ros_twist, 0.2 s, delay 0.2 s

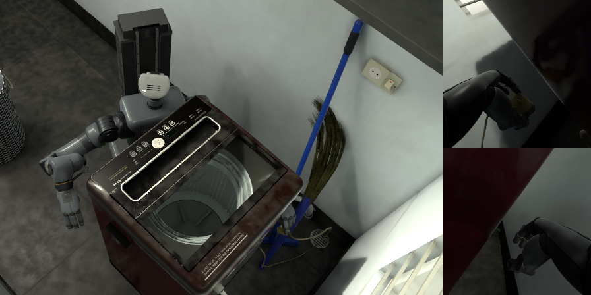R 454 -430 598, 29 1 -96, 96 -6 29, 37, tips 17 20 124, 26 73 124, 6 73 124, -15 74 121. L 724 392 463, 58 0 -82, -82 0 -58, 32, tips 16 -12 124, 26 -76 125, 6 -45 63, -14 -43 57. Base. Camera 1129 -342 2262, -42 29 -86, 36 92 14

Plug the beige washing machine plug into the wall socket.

right_twist: {linear: {x: 0.000, y: 0.000, z: 0.000}, angular: {x: 0.00, y: 0.00, z: 0.00}}
right_gripper: {position: 0.036}
right_thumb: {thumb_x: 0.000, thumb_y: 0.000, thumb_z: 0.000}
right_index: {index_x: 0.000, index_y: 0.000, index_z: 0.000}
right_middle: {middle_x: 0.000, middle_y: 0.000, middle_z: 0.000}
right_ring: {ring_x: 0.000, ring_y: 0.000, ring_z: 0.000}
left_twist: {linear: {x: 0.000, y: 0.000, z: 0.000}, angular: {x: 0.00, y: 0.00, z: 0.00}}
left_gripper: {position: 0.017}
left_thumb: {thumb_x: 0.000, thumb_y: 0.000, thumb_z: 0.000}
left_index: {index_x: 0.000, index_y: 0.000, index_z: 0.000}
left_middle: {middle_x: 0.000, middle_y: 0.000, middle_z: 0.000}
left_ring: {ring_x: 0.000, ring_y: 0.000, ring_z: 0.000}
cmd_vel: {linear: {x: 0.000, y: 0.000}, angular: {z: 0.00}}
